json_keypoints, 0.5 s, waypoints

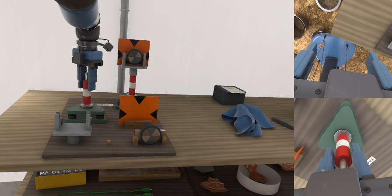R 663 -352 134, 0 1 -100, 81 58 1, 34. L 530 -46 225, 0 0 -100, 0 -100 0, 94. Base. Camera -124 -232 348, 87 -39 -30, -38 -92 8
{"right": {"points": [663.1, -353.4, 254.0, 641.4, -367.9, 133.8, 685.4, -336.5, 134.2]}, "left": {"points": [530.3, -45.7, 345.2, 530.2, -102.7, 225.2, 530.2, 11.3, 225.2]}, "base": [0.0, 0.0, 0.000]}

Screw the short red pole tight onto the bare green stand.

{"right": {"points": [662.8, -353.0, 254.1, 646.2, -362.0, 134.0, 679.6, -341.6, 134.2]}, "left": {"points": [530.0, -45.8, 345.3, 530.0, -102.8, 225.3, 530.0, 11.2, 225.3]}, "base": [0.2, 0.0, 0.000]}
